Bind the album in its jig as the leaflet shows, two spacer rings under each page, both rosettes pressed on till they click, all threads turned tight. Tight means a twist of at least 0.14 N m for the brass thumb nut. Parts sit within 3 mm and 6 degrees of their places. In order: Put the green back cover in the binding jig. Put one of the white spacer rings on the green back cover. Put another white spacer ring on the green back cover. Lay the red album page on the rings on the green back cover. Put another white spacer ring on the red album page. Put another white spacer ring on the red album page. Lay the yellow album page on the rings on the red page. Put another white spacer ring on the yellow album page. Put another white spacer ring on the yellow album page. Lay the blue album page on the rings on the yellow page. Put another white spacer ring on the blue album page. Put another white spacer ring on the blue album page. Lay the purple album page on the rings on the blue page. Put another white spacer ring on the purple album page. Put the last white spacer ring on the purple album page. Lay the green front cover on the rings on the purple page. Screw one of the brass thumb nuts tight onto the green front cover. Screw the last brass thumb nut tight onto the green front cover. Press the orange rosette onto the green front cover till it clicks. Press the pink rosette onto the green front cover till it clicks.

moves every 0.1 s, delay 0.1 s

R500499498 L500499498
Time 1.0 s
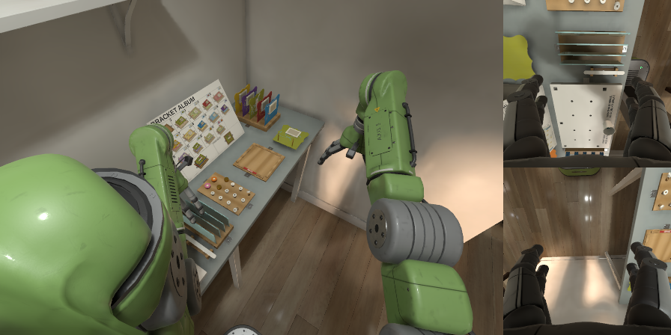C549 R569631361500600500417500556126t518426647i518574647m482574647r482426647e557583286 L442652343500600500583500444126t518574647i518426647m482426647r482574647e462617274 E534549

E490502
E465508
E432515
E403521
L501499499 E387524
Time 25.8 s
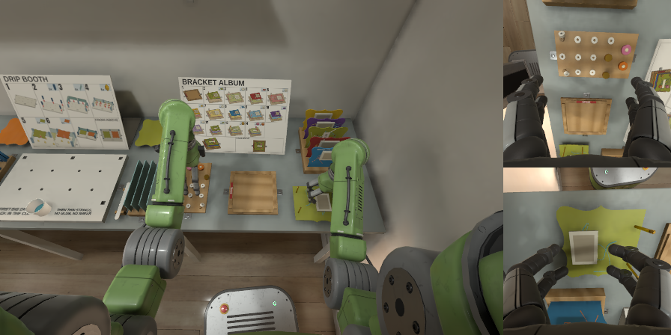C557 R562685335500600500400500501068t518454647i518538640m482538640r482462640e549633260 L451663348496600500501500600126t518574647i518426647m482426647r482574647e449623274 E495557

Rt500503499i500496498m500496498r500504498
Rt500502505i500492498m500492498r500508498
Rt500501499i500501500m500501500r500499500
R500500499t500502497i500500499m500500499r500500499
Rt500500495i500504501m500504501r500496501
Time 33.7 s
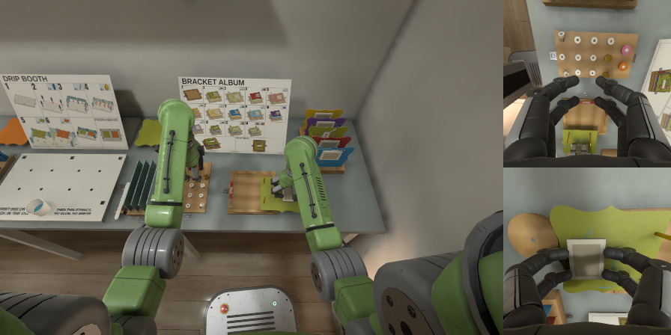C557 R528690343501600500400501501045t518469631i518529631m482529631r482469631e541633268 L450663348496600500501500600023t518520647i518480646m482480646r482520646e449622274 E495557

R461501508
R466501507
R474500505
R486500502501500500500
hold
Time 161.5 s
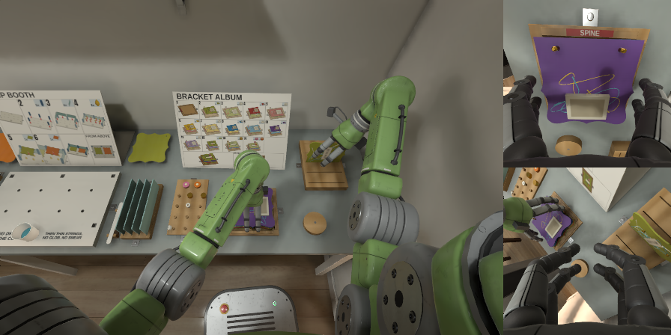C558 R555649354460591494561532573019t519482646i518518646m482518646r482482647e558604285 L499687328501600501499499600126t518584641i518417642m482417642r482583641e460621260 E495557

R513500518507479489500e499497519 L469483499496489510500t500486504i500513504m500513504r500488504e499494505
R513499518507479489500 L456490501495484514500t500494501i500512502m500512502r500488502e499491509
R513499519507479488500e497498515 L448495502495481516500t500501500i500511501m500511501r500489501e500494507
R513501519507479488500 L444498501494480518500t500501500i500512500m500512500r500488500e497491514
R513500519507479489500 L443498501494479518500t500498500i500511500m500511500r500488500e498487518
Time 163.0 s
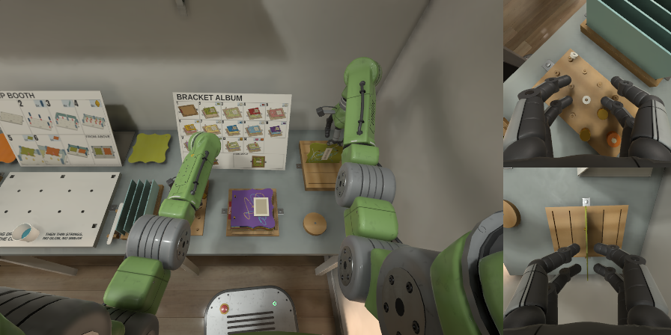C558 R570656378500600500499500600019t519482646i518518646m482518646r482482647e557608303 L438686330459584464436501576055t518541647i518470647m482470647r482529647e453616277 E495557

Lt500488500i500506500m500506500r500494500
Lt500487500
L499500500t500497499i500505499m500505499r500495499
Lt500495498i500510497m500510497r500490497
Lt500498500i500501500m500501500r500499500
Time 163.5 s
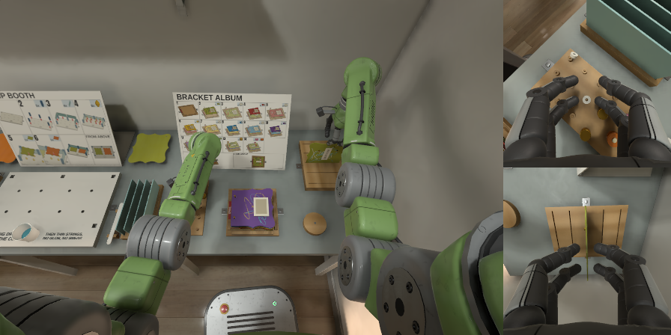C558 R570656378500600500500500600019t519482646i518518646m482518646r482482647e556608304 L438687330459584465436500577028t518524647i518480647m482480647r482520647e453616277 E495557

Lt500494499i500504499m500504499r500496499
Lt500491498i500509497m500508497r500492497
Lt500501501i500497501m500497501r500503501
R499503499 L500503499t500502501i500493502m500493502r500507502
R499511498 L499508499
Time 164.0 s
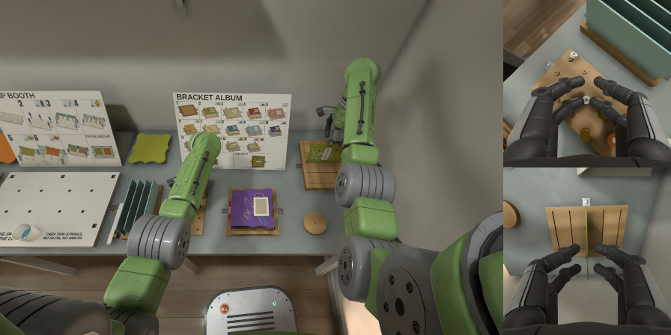C558 R570656378500600500500500600019t519482646i518518646m482518646r482482647e556608304 L438687330459584465436500577013t518517645i518488644m482488644r482512644e453616278 E495557

R499516498 L499512499t500496500i500503501m500503501r500497501
R499517499 L499513499i500505500m500505500r500496500
R499516499t500504500i500495500m500496500r500505500 L500510499t500496500i500505500m500505500r500495500
R500515498 L500504499t500496500i500504500m500504500r500496500
R500511498t500504500i500495500m500495500r500505500 Lt500499500i500502499m500502499r500499499
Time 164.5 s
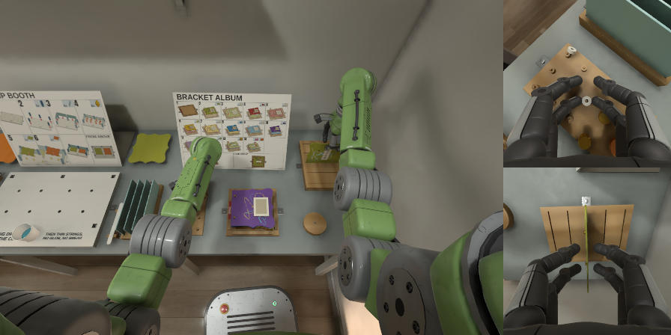C558 R570664378500600499500501600018t519483646i518517647m482517646r482483647e556612303 L437692330458584464436501577014t518516646i518486647m482485647r482515647e453618279 E495557

Rt500504500i500495500m500495500r500505500 Lt500497498i500506497m500507497r500494497
R499500499t500504500i500495500m500495500r500505500 Lt500494497i500511495m500512495r500488495
Rt500504500i500495500m500495500r500505500 Lt500491496i500514494m500516493r500484493
Rt500504500i500495500m500495500r500505500 L499497499m500516493
Rt500504500i500495500m500495500r500505500 L499491499i500506497
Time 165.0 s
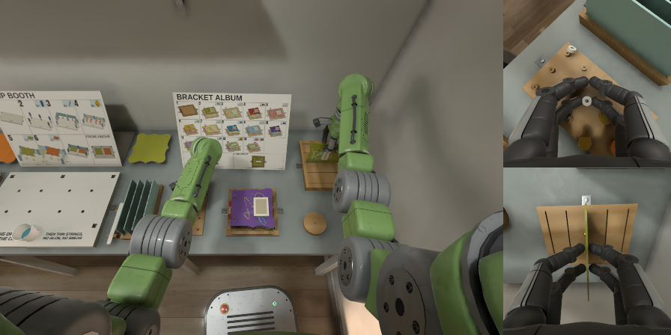C558 R570668378500600500500500600003t519490646i518509647m482510647r482491647e556613303 L438693330459584465436500577000t518509644i518496643m482487646r482513646e453618279 E495557

Rt500504500i500499500m500498500r500501500 L503485498500501500500t500503501i500497502m500506498r500494498
Rt500503498i500494497m500494497r500507497 L509481496500504500500t500505502i500494503m500504499r500497499
Rt500507496i500487493m500488493r500513493 L519480492500510500500m500504499
Rt500510495i500482491m500483491r500518491 L531482489500518500500t500498500i500502499m500510497r500490497
Rt500510495m500484492r500517491 L540487486500526500500t500492497i500510495m500516493r500484493
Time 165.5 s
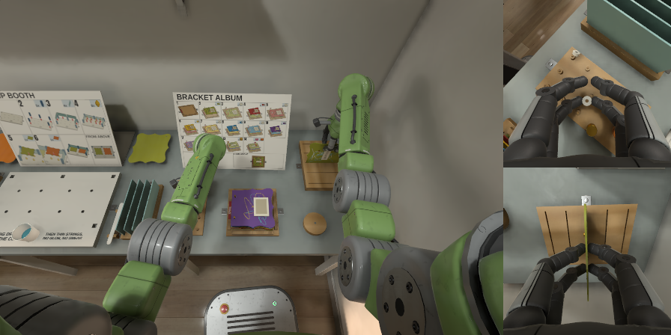C558 R570668378500600500500500600000t519493646i518507647m482507646r482493647e556613302 L442685329456584469442500581005t518513645i518492645m482486646r482514646e455616274 E495557

Ri500484492 L545492484500532500500
L547496484499535500500
Rr500516492e500498501 L546498484499535501500t500503501i500497502m500506498r500494498e506514472
L540498487500531500500t500505502i500494503m500503499r500497499
L529499490500524500500t500504501
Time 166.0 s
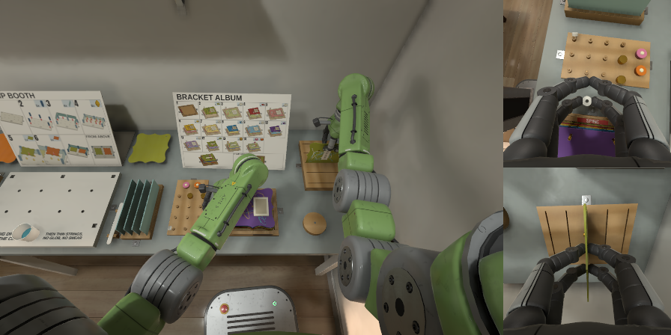C557 R570667378500600500500500600000t519493646i518506646m482507646r482494646e556612303 L466680323445584499497500600000t518510644i518496643m482487646r482513646e460620258 E495557

L517499493499514500500t500498499i500502498m500510496r500490496
L507500496499506499500t500492496i500510494m500516493r500484493
Lt500493497i500510495
hold
Lt500503501i500497502m500506498r500494498
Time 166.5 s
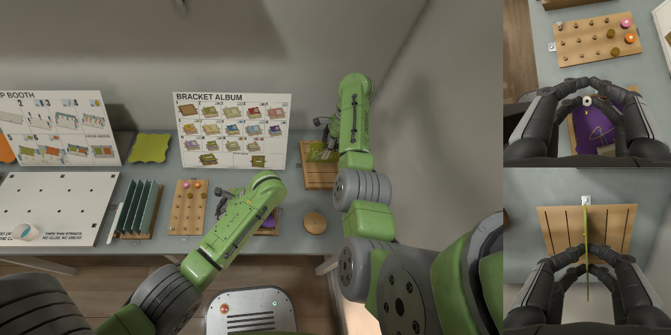C558 R570667378500600500500500600000t519493646i518506646m482507646r482494646e556612303 L475680320447584512522500598000t518509643i518497642m482487646r482513646e460622253 E495557

Lt500504502i500494503m500503499r500496499
L499499499r500496499
Lt500498499i500502499m500510496r500490496
R499498498 Lt500493497i500510495m500516493r500484493
hold
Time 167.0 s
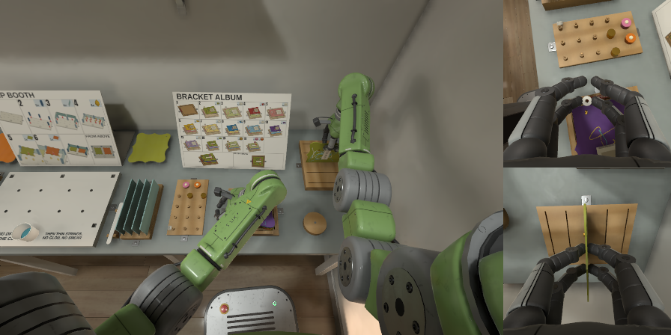C558 R570667378500600500500500600000t519493646i518506646m482507646r482494646e556612303 L475680320447584511521500598003t518512645i518492644m482487646r482514646e460622253 E495557

hold
Lt500503501i500497501m500506498r500494498
R499499499 L500500499t500504502i500494503m500503499r500497499
L505501498
L511502496t500498499i500502499m500510496r500490496
L512502495t500493497i500510495m500516493r500484493
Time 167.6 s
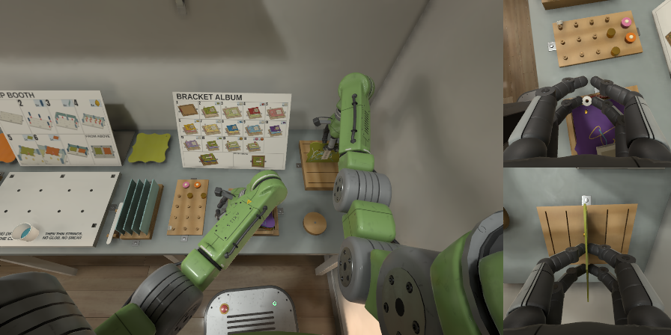C558 R570667378500600500500500600000t519493646i518506646m482507646r482494646e556612303 L476680320447584511521500598004t518512645i518492645m482486646r482514646e460622253 E495557

L510502496i500510495
L506501497
Lt500503501i500497501m500506498r500494498
L499501499t500505501i500494502m500503499r500497499
L499504500t500504501
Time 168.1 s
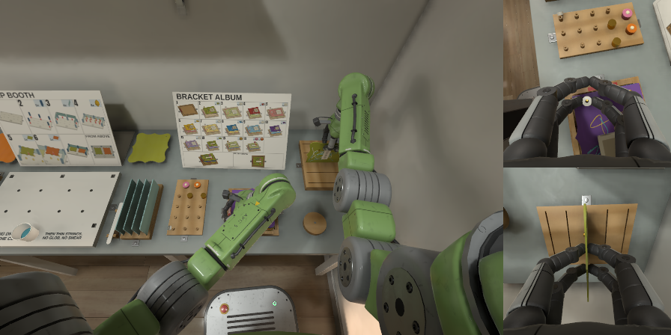C558 R570667378500600500500500600000t519493646i518506646m482507646r482494646e556612303 L480681319447584511521500598000t518510644i518496643m482487646r482513646e462621254 E495557

L499505499t500498500i500502500m500510497r500490497
R499499499 L499505499t500492498i500510496m500516494r500484494
Lt500493497m500516493
Lt500496498
Lt500503501i500497501m500506498r500494498
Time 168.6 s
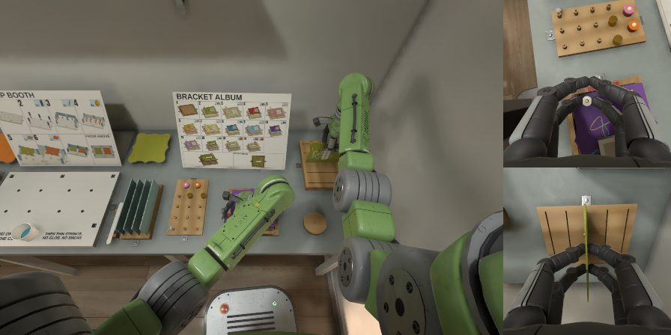C558 R570667378500600500500500600000t519493646i518506646m482507646r482494646e556612303 L480683319447584511521500598000t518509644i518496643m482487646r482513646e462622254 E495557

Lt500505502i500494502m500503499r500496499
hold
Lt500498499i500502499m500510496r500490496
Lt500492497i500510496m500516493r500484493
L499499498
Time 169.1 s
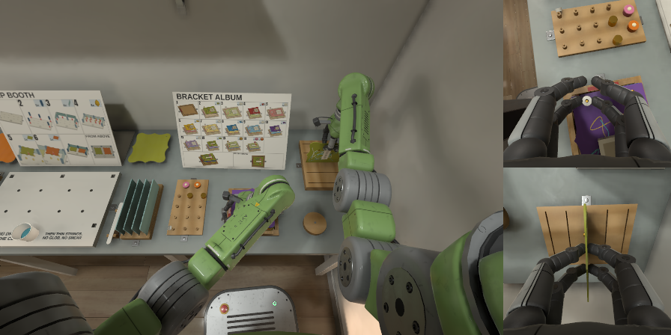C558 R570667378500600500500500600000t519493646i518506646m482507646r482494646e556612303 L480683319447584511521500598004t518513645i518492644m482487646r482514646e462622254 E495557

hold
Lt500503501i500497502m500506498r500494498
Lt500505502i500494503m500503499r500496499
Lt500504501i500495502r500496499
R499495499t500513493i500479488m500480489r500521488 L499500499t500501500i500498500m500505498r500495498
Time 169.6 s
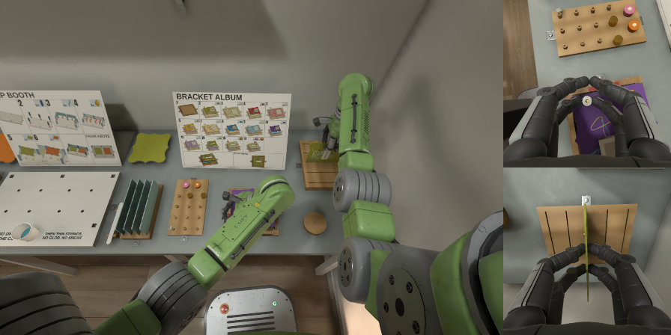C558 R570667378500600500500500600000t519493646i518506646m482507646r482494646e556612303 L480683319447584511521500598001t518511645i518494644m482487646r482514646e462622254 E495557

R499485499t500519489i500471482m500471483r500530481 L499501499t500502500i500496500m500501499r500499499
R499475498t500520488i500470481m500471482 L499502499t500507501i500490502m500495500r500505500
R499467498r500530481 Lt500509501i500487502m500492500r500508500
R499460498 Lm500492501r500509501
R499451499t500519489e501476507 Lm500492501r500508501
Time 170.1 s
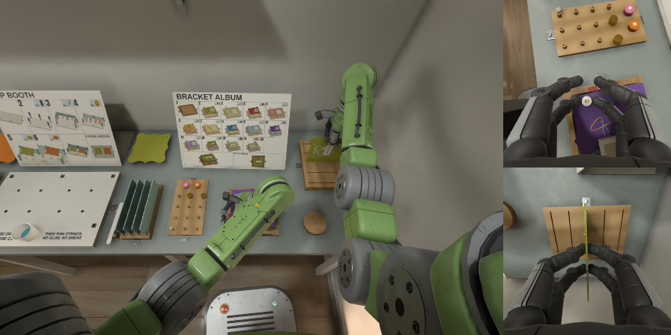C558 R570658378500600500500500600000t519494645i518506646m482506646r482494646e556608303 L480684319447584511521500598019t518519646i518484646m482483646r482516646e462622254 E495557

R499445499 Li500497500m500494501r500507501
R499442500 Lm500495501
R498445498500501501500 L499497499
R494455495500505504500 L498488499
R489468490500510507500e501467491 L492481498500498499500t500498500i500502500m500503500r500497500e500498500
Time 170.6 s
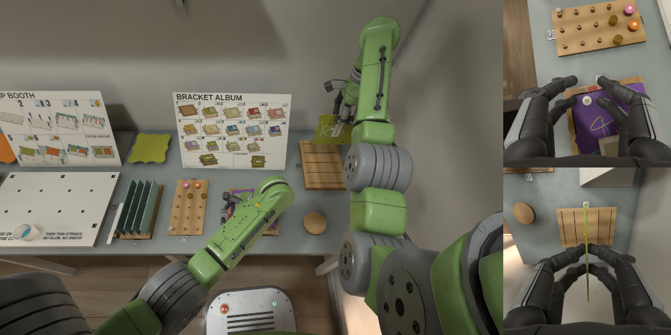C558 R569630378500600501500499600000t519494645i518506646m482506646r482494646e556591305 L480684319447584511521500598028t518522646i518478646m482476647r482524647e462622254 E495557

R483482485501515511500 L476486496500495496500t500497499i500506498m500507498r500493498
R480494482502517512500 L459496494500493493500t500501501i500501500m500501500r500499500
R482499484501515511500e500508483 L450500493500491491500t500500501i500501500m500502500r500498500
R487499488501511508500e501511490 L448499493500490491500t500492497i500511496m500512496r500488496e479500479
R494500494500506505500 L447500493499491491500t500498500i500500501m500502500r500498500e484498480
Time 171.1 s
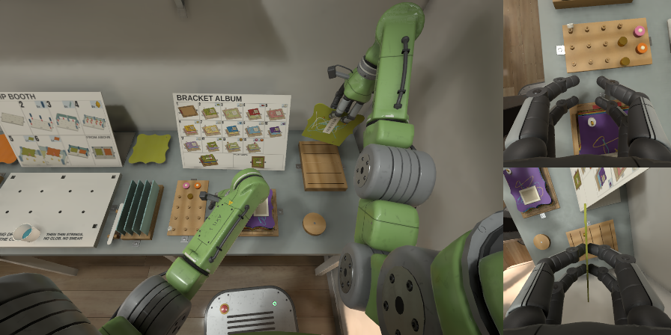C557 R561622372483598506525499597000t519494645i518506646m482506646r482494646e556585297 L465679317455589506511499599025t518522647i518480646m482478646r482522646e453623247 E495557

L448501494499491491500e489500482
R500500500 L449503494500491492500e493502485
L451506494500491493500
L453514493500493494500t500501500
L458519494500495496500m500499500
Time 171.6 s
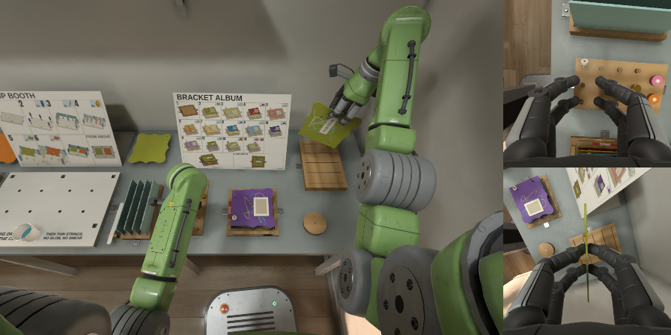C558 R560622371479597507530500595000t519494645i518506646m482506646r482494646e557586295 L438681313471596498494500600022t518519647i518481647m482481646r482519646e447623238 E495557

L467517495501497498500
L478513496501498499500
L489506498
hold
hold
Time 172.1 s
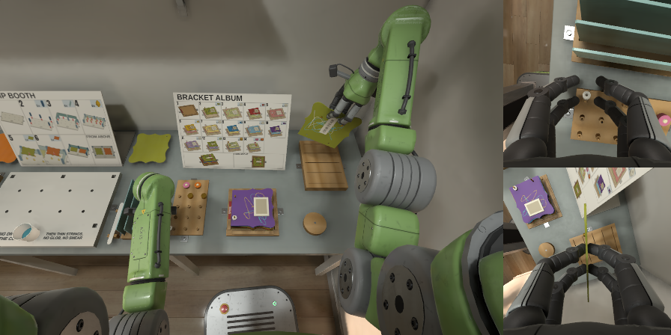C557 R560622371479598507530500595000t519494645i518506646m482506646r482494646e557586295 L423689312476597497488500599023t518520647i518481647m482480646r482519646e448626237 E495557

L501500499
hold
hold
L500500500
L501501500
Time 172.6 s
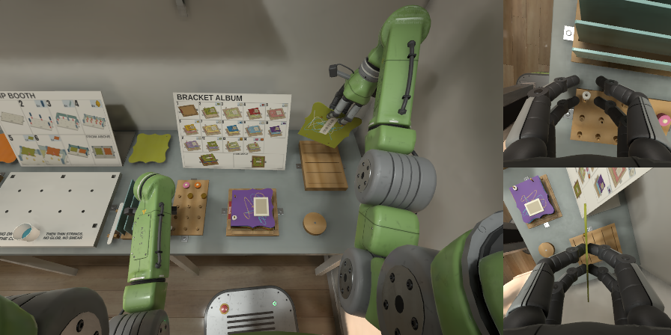C557 R560622371479598507530500595000t519494645i518506646m482506646r482494646e557586295 L423689312476597497488500599023t518520647i518481647m482480646r482519646e448626237 E495557

hold
hold
L499505498
L499511498t500497500i500504500m500502500r500498500
L499513498t500495500i500506500m500505500r500496500
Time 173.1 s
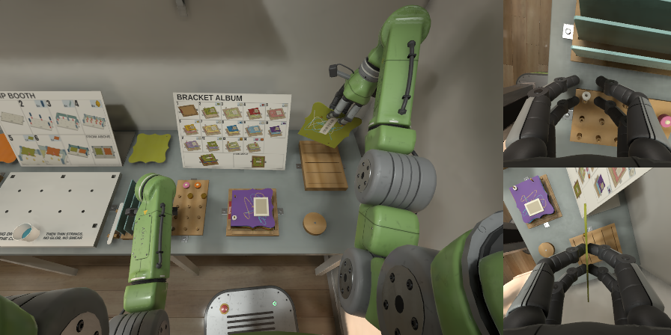C557 R560622371479598507530500595000t519494645i518506646m482506646r482494646e557586295 L423691311476597497488500599023t518520647i518481647m482480646r482519646e448627237 E495557

L499511498t500495500
L499507499t500496500m500505500r500496500
L500502499t500497499i500505498m500504499r500497499
Lt500496498i500507497m500507498r500494498
Li500507497r500494498
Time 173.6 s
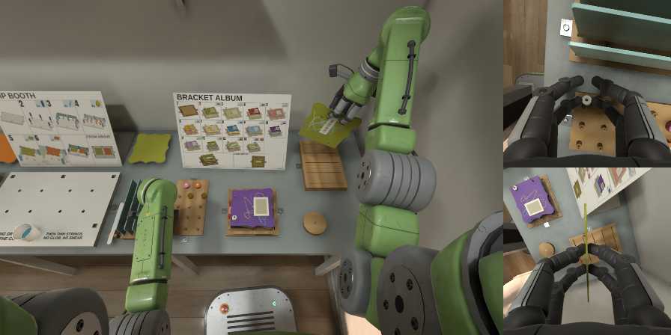C557 R560622371479598507530500595000t519494645i518506646m482506646r482494646e557586295 L423694311476597497488500599008t518513646i518488646m482486646r482515646e448628237 E495557

Lt500497499
Li500502500
hold
L500500499t500504502i500493503m500500501r500500501
L500494499t500504502
L502487500r500499501
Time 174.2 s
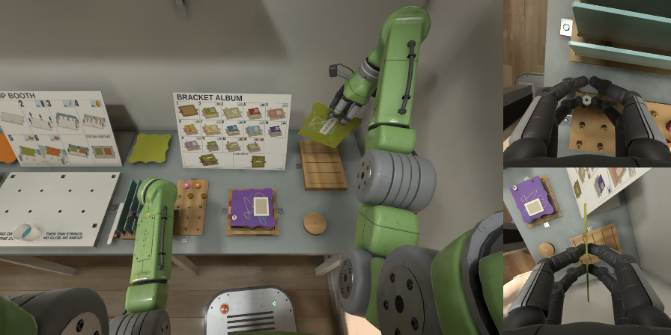C557 R560622371479598507530500595000t519494645i518506646m482506646r482494646e557586295 L423694311476597497488500599002t518510645i518492645m482486646r482514646e448628237 E495557

L510480505500501502500m500502500
L521476511500502505500r500498500
L534478517500504510500
L543483522500506515500
L548490524500508518500m500502499r500498499
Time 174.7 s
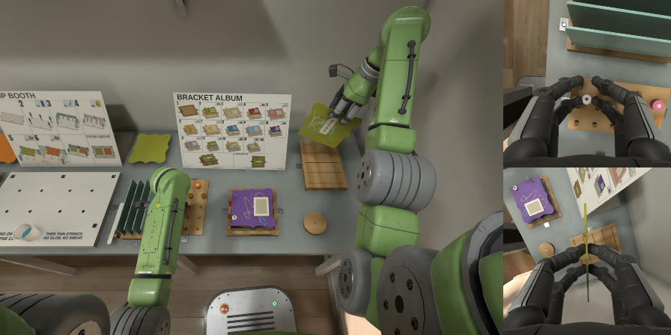C557 R560621371479598507530500595000t519494645i518506646m482506646r482494646e557586295 L432685316468595498491499600010t518513647i518487647m482485647r482515647e448625240 E495557

L551495525501509520500r500497499
L552497525501509520500m500503499
L552497525501509520500
L551497524501510520500r500497499
L549497523502510519500m500503499
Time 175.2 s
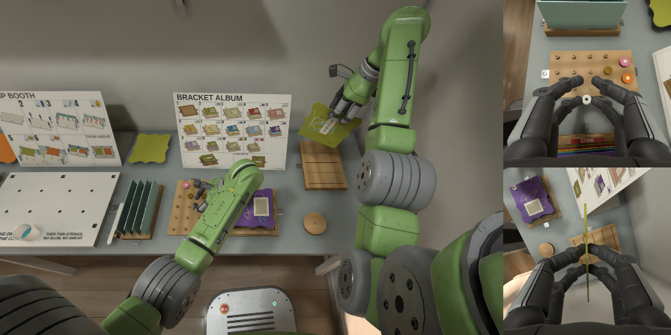C558 R560622371479598507530500595000t519494645i518506646m482506646r482494646e557586295 L458681330435576507508498600010t518513647i518487647m482486647r482514647e460624259 E495557

L540497519502508516500
L529498514501505511500
L514499507500503505500
L503499501r500496498
Lm500504498
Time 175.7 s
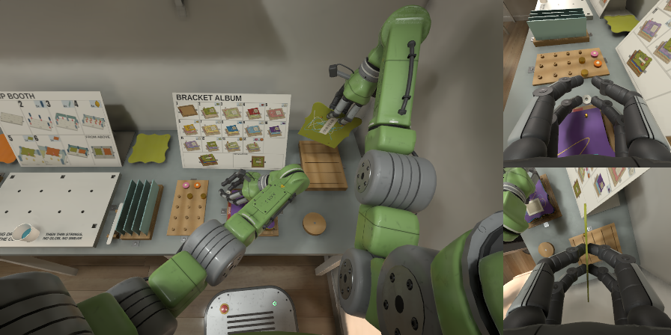C558 R559622370479597507530500595000t519494645i518506646m482506646r482494646e556586295 L476679339418555517520500598010t518513647i518487647m482486647r482514647e479619274 E495557

hold
hold
hold
L506502498501500501500
L511503497501500502500m500504499
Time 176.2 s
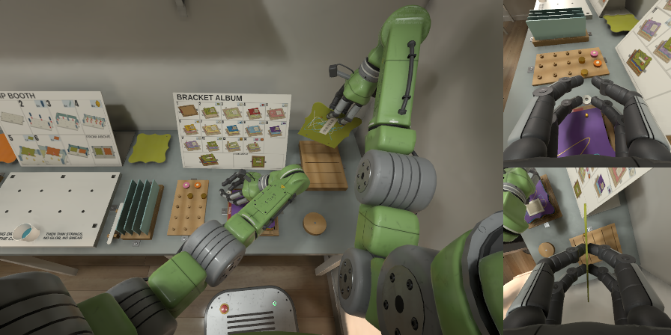C558 R560622370479598507530500595000t519494645i518506646m482506646r482494646e557586295 L477679339419556517521500598010t518513647i518487647m482486646r482514647e479619274 E495557

L512503497501500502500
L510502497501500501500
L506501497
hold
L499502499m500505499r500496499
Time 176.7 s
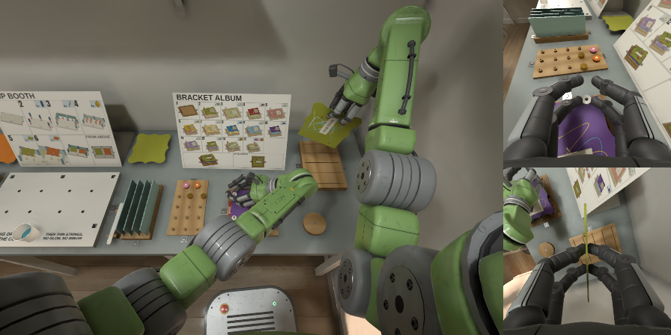C558 R559622370479598507530500595000t519494645i518506646m482506646r482494646e556586295 L482681338417553518521499598010t518513647i518487647m482486647r482514646e484618276 E495557

L498504499
L499505499
L499504499
L499502499
Lm500505498
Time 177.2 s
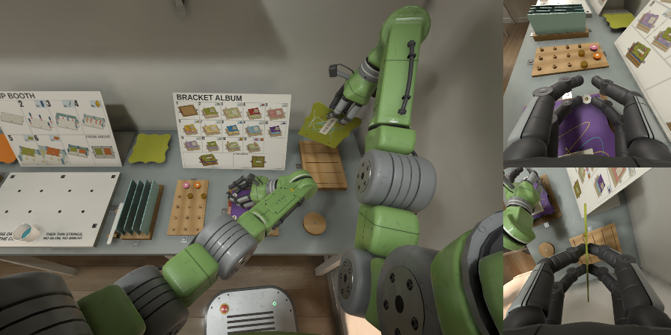C558 R559622370479598507530500595000t519494645i518506646m482506646r482494646e557586295 L482683338417554518521499598010t518513647i518487647m482486647r482514647e485618276 E495557

hold
L499499499
Lr500495498
hold
hold
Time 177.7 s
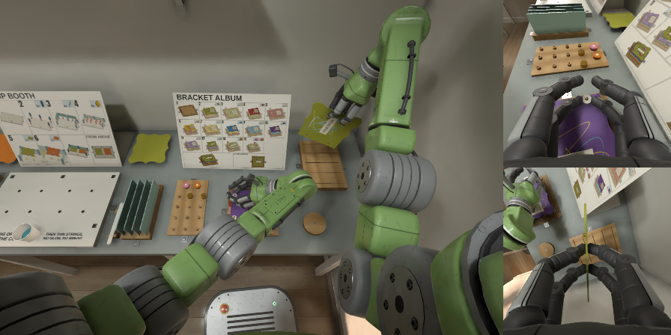C558 R559622370479598507530500595000t519494645i518506646m482506646r482494646e557586295 L482683338417554518521499598010t518513647i518487647m482487647r482514647e485618276 E495557

L498498498
hold
hold
hold
L499501499t500503500i500497500m500502498r500498499
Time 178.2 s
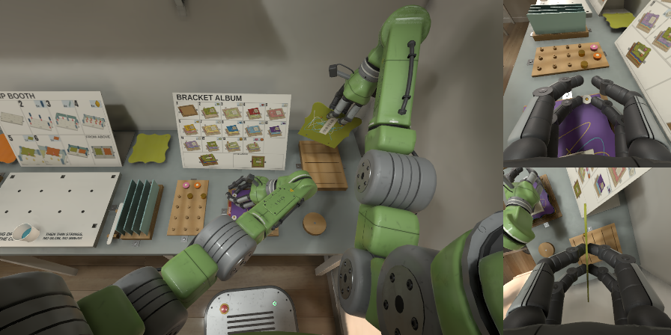C558 R559622370479598507530500595000t519494645i518506646m482506646r482494646e557586295 L482683338418554518521499598010t518513647i518487647m482486647r482514647e484618276 E495557

L499502499t500508500i500491500m500495498r500504499
Lt500508500m500493498r500506499
L499500499m500492499r500507499
Lm500495501r500505501
Lm500497502r500503501
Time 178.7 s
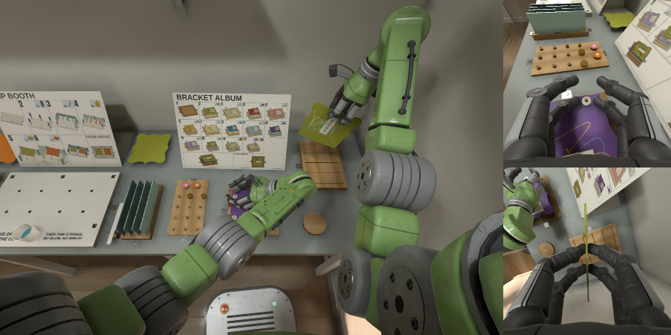C558 R559622370479598507530500595000t519494645i518506646m482506646r482494646e557586295 L482684338417554518521499598027t518522647i518479647m482480645r482519645e485618276 E495557

hold
R498499498500501500500 L499497499
R493501496498505503500 L499488499
R487503493495509507500e501500500 L498479499500500498500t500503500i500497500m500498500r500503500e498499499
R483505490492514511500 L497478498499499491500t500508500i500491500m500492500r500509500
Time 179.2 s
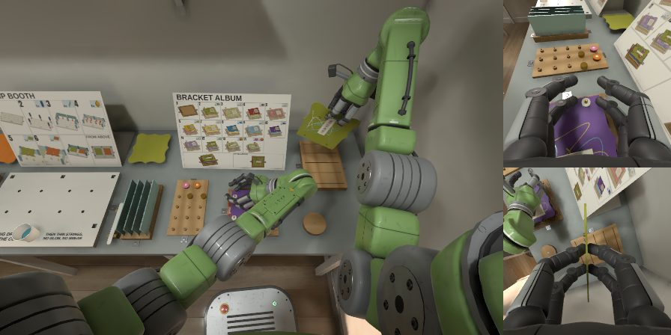C558 R557622370476597506535503594000t519494645i518506646m482506646r482494646e556586294 L482680338418554518521499598028t518522647i518478647m482477647r482522646e484618275 E495557

R480506488490516513500 L494482498499498484500t500513500i500486500m500487500r500514500
R478507487490517513500e502509497 L492484498498497480500t500516500i500483500m500483500r500517500
R478506488490517513500e502516497 L492484498497497478500t500517500i500482500m500482500r500518500e487501496
R479507488490517514500e502516495 L493483498497497478500t500517500i500482500m500482500r500518500e477496491
R480508488490517514500e501515492 L493483499498497478500t500517500i500482500m500482500r500518500
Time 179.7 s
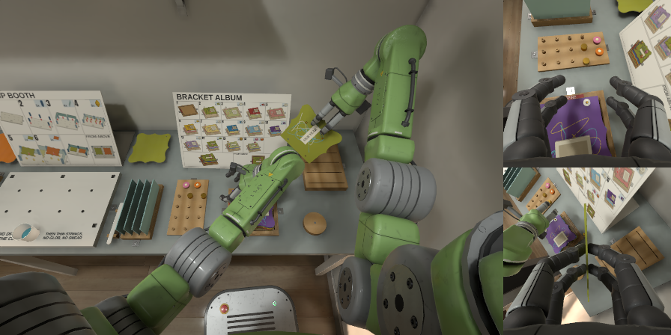C558 R546625364454589499557530576000t519494645i518506646m482506646r482494646e557588292 L480671338440579512516497599071t518544647i518457647m482457647r482543647e473618269 E495557

R479511486489517514500e500520490 L493485498498497478500t500517500i500482500m500482500r500518500
R478515483489516513500e498524485 L492485498497497477500t500517500i500482500m500482500r500518500
R476523479489514512500e496529480 L493485498497497477500t500517499i500483499m500482499r500518499e489496498
R474531475488513512500e494532476 L496486499497497478500t500516496i500483495m500483495r500517495e483490496
R473537472487512512500e496520486 L502490498498497478500t500515494i500486493m500486493r500514493e486492496
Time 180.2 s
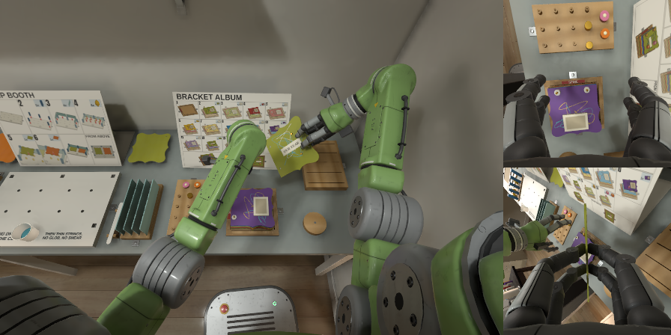C558 R534634355434575499566558548000t519494645i518506646m482506646r482494646e556599284 L478663337477597506509496599126t518573646i518427647m482427647r482573646e461614264 E495557

R473538470488512512500 L509494498498497477500t500511495r500509495
R474539470488512512500 L514498498497498477500t500506497m500495497
R474539472488511512500 L517499498497498477500t500501499
R472538478487510514500 L517500497498497477500t500499500
R471537483487509515500 L516501497498497478500
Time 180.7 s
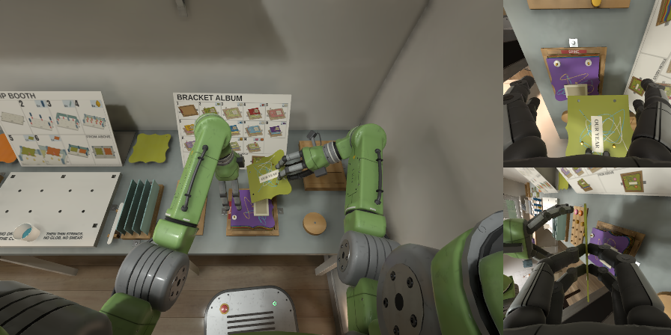C557 R519656341419558499557580518000t519494645i518506646m482506646r482494646e552613268 L486662337520598502503498600126t518585640i518416640m482416640r482584641e455614263 E495557

R476529488490507513500 L514501498498498482500
R483521492493505510500 L510500499498499487500
R491510495496503506500 L505500499499499493500
hold
hold
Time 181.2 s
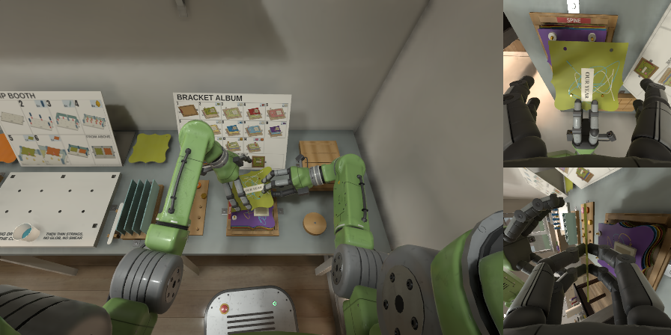C558 R510667336409542500542591500000t519494645i518506646m482506646r482494646e550619264 L492662336542591500500500600126t518585641i518416640m482416640r482584641e452615261 E495557

R500499499
hold
hold
R500500500
L500500499
hold
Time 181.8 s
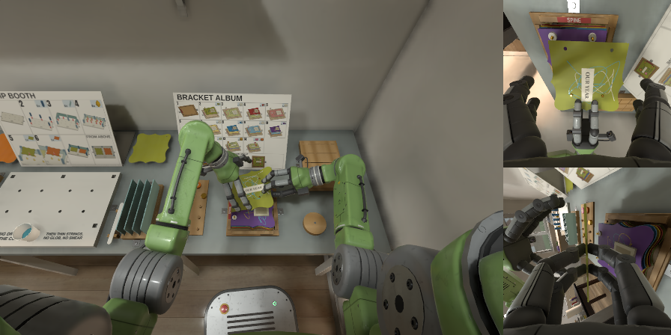C557 R510667336409542500542591500000t519494645i518506646m482506646r482494646e550620264 L492662336543591500500500600126t518585641i518416640m482416640r482584641e452616261 E495557

hold
hold
Re500514499 L505509500
Re500514499 L510518500501500499500
Re500511499 L510519500e501505499
L508515500
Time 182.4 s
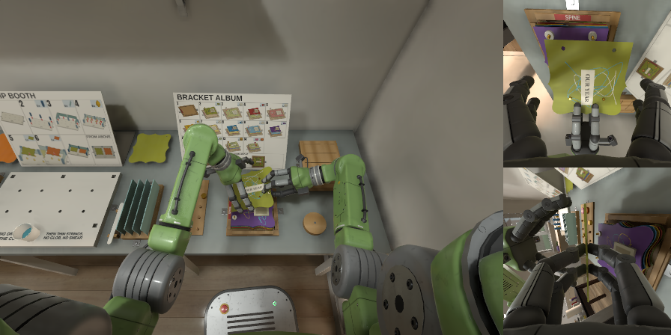C557 R510667336409542500542591500000t519494645i518506646m482506646r482494646e550620264 L495666337543590500500500600126t518585641i518416640m482416640r482584641e452617261 E495557

L507512499
L505509499
L502506499
hold
hold
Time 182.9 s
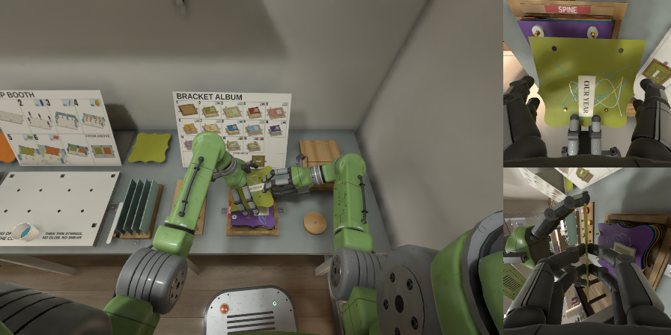C557 R510666336409542500542591500000t519494645i518506646m482506646r482494646e550622263 L498672337543590501500499600126t518585641i518416640m482416640r482584641e453618261 E495557

Lt500495502i500501501m500502501r500497501
L500499499t500490506i500507505m500507505r500492505
Lt500488505i500511506m500511506r500489505
Lt500490503i500512505m500511505r500490504
Lt500493501i500510502m500508502r500491502
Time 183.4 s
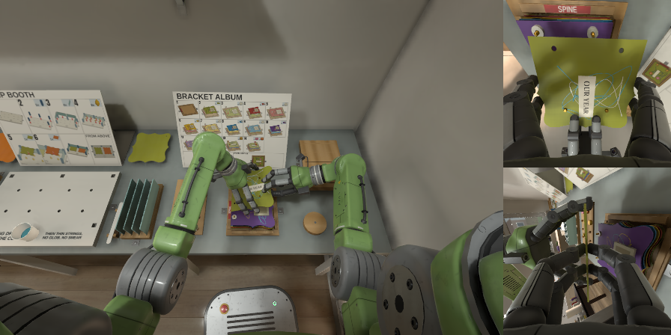C557 R510666336409542500542591500000t519494645i518506646m482506646r482494646e550622263 L498672337543590501500499600126t518574646i518423645m482423645r482575645e453618261 E495557

Lt500505498i500501501m500502501r500494503
Lt500500501i500508504m500509504r500487505
Lt500494503i500515506m500516506r500480506
Lt500492503i500518506m500519506r500478506
Li500517505r500477505
